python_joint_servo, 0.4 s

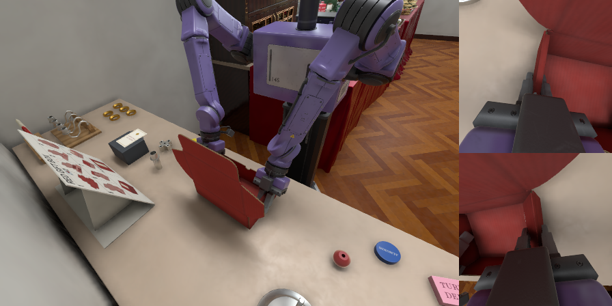R joints 134 5 22 114 -80 -17 95, 497 -105 839, 33 13 -93, 0 -99 -14, 26. L joints 129 -4 20 117 37 32 -45, 506 118 809, 55 0 -84, -1 -100 -1, 14. Torso joints 716. Base. Camera 835 312 1393, -55 -51 -67, -62 78 -9
right.servo_j([2.337, 0.092, 0.391, 1.992, -1.388, -0.303, 1.665])
right.gripper.move(0.026)
left.servo_j([2.255, -0.062, 0.350, 2.041, 0.643, 0.566, -0.785])
left.gripper.move(0.014)
torso.move(0.716)
base.move(0.000, 0.000, 0.000)

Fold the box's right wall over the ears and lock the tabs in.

right.servo_j([2.264, 0.037, 0.452, 2.053, -1.995, -0.671, 2.485])
right.gripper.move(0.017)
left.servo_j([2.216, -0.055, 0.350, 2.020, 0.581, 0.603, -0.768])
left.gripper.move(0.013)
base.move(0.000, 0.000, -0.001)
